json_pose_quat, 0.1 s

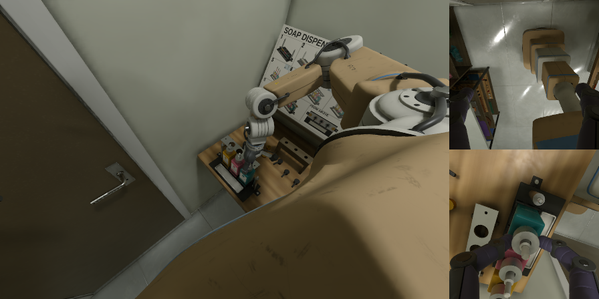R 255 -335 995, 0 1 -100, -31 95 1, 27, tips 0 -20 146, 0 23 146. L 332 230 1364, -18 0 -98, 0 -100 0, 126, tips 0 75 146, 0 -74 147. Base. Head -40 55. Camera 70 -48 1582, 44 -37 -82, -64 -77 0
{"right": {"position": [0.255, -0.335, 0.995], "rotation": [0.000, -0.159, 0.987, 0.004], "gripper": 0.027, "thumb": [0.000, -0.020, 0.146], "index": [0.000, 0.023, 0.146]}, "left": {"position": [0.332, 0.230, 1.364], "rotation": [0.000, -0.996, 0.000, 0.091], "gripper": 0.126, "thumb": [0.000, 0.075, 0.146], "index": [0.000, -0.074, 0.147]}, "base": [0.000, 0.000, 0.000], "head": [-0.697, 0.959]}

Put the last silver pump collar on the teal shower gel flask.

{"right": {"position": [0.254, -0.335, 0.994], "rotation": [0.001, 0.107, 0.994, 0.004], "gripper": 0.013, "thumb": [0.000, -0.008, 0.141], "index": [0.000, 0.003, 0.139]}, "left": {"position": [0.332, 0.230, 1.363]}}
